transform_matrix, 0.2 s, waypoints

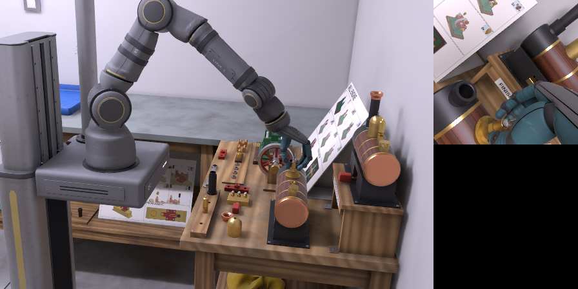R 540 29 156, -1 -1 -100, 99 15 -1, 17, tips 13 25 104, 20 54 105, 5 54 105. Base. Camera 505 -1173 636, -13 93 -34, 99 15 4
matrix: -0.155 0.988 -0.008 0.540 0.988 0.154 -0.011 0.029 -0.009 -0.009 -1.000 0.156; gripper: 0.017; thumb: 0.013 0.025 0.104; index: 0.020 0.054 0.105; middle: 0.005 0.054 0.105
base: 0.000 0.000 0.000

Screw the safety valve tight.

matrix: -0.614 0.789 -0.005 0.542 0.789 0.614 -0.006 0.030 -0.002 -0.008 -1.000 0.158; thumb: 0.013 0.024 0.104
